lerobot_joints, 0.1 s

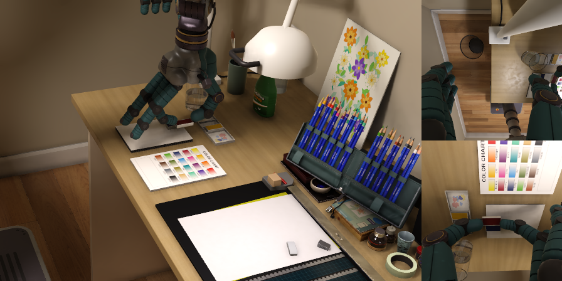R joints 10 72 17 88 -63 41 -128, 694 -81 47, -3 0 -100, -100 -1 3, 41, tips 0 -36 208, 37 154 215, 0 32 211, -37 155 214. L joints -3 57 -15 82 -12 41 94, 781 247 206, 0 0 -100, 0 -100 0, 202, tips 0 120 232, 37 -117 234, 0 -117 234, -37 -117 234. Torso joints 241. Camera -17 -1586 1030, 40 75 -53, 90 -43 7
{"right_j1.pos": 10.1, "right_j2.pos": 71.6, "right_j3.pos": 16.9, "right_j4.pos": 88.0, "right_j5.pos": -63.5, "right_j6.pos": 40.8, "right_j7.pos": -128.4, "right_grip.pos": 20, "right_thumb_x.pos": 0.0, "right_thumb_y.pos": -36.5, "right_thumb_z.pos": 207.8, "right_index_x.pos": 36.8, "right_index_y.pos": 153.6, "right_index_z.pos": 215.0, "right_middle_x.pos": 0.0, "right_middle_y.pos": 32.4, "right_middle_z.pos": 210.7, "right_ring_x.pos": -36.8, "right_ring_y.pos": 155.4, "right_ring_z.pos": 214.4, "left_j1.pos": -3.4, "left_j2.pos": 56.8, "left_j3.pos": -14.7, "left_j4.pos": 81.7, "left_j5.pos": -11.8, "left_j6.pos": 41.1, "left_j7.pos": 94.2, "left_grip.pos": 100, "left_thumb_x.pos": 0.0, "left_thumb_y.pos": 119.6, "left_thumb_z.pos": 231.8, "left_index_x.pos": 36.8, "left_index_y.pos": -116.9, "left_index_z.pos": 234.5, "left_middle_x.pos": 0.0, "left_middle_y.pos": -116.9, "left_middle_z.pos": 234.5, "left_ring_x.pos": -36.8, "left_ring_y.pos": -116.9, "left_ring_z.pos": 234.5, "t1.pos": 241.2}

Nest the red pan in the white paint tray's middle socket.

{"right_j1.pos": 9.5, "right_j2.pos": 74.6, "right_j3.pos": 19.3, "right_j4.pos": 79.7, "right_j5.pos": -60.3, "right_j6.pos": 45.7, "right_j7.pos": -133.7, "right_grip.pos": 19, "right_thumb_x.pos": 0.0, "right_thumb_y.pos": -35.8, "right_thumb_z.pos": 207.3, "right_index_x.pos": 36.9, "right_index_y.pos": 153.5, "right_index_z.pos": 215.0, "right_middle_x.pos": 0.0, "right_middle_y.pos": 31.3, "right_middle_z.pos": 210.2, "right_ring_x.pos": -36.9, "right_ring_y.pos": 158.0, "right_ring_z.pos": 212.1, "left_j1.pos": -3.4, "left_j2.pos": 56.9, "left_j3.pos": -14.7, "left_j4.pos": 81.6, "left_j5.pos": -11.8, "left_j6.pos": 41.2, "left_j7.pos": 94.2, "left_grip.pos": 100, "left_thumb_x.pos": 0.0, "left_thumb_y.pos": 119.6, "left_thumb_z.pos": 231.8, "left_index_x.pos": 36.8, "left_index_y.pos": -116.9, "left_index_z.pos": 234.5, "left_middle_x.pos": 0.0, "left_middle_y.pos": -116.9, "left_middle_z.pos": 234.5, "left_ring_x.pos": -36.8, "left_ring_y.pos": -116.9, "left_ring_z.pos": 234.5, "t1.pos": 241.0}
